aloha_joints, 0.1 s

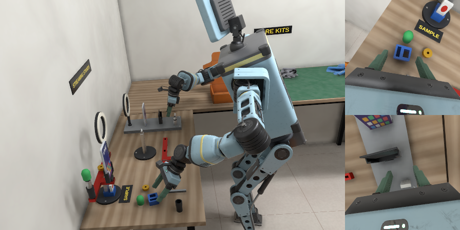R joints 74 28 -61 108 -136 96 -128, 508 -108 870, 31 6 -95, 20 -98 0, 56. L joints 113 98 -122 118 -152 45 -100, 407 560 845, 57 29 -77, 45 -89 0, 76. Torso joints 438. Base. Camera 75 1446 1703, 22 -85 -47, -97 -21 -9
[1.973, 1.707, -2.136, 2.063, -2.657, 0.777, -1.741, 0.69, 1.299, 0.489, -1.067, 1.886, -2.369, 1.671, -2.228, 0.51, 0.438, 0.000, 0.000, 0.000]

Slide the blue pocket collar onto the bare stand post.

[1.962, 1.720, -2.130, 2.051, -2.649, 0.716, -1.791, 0.69, 1.299, 0.488, -1.067, 1.886, -2.369, 1.671, -2.228, 0.51, 0.438, 0.000, 0.000, 0.000]
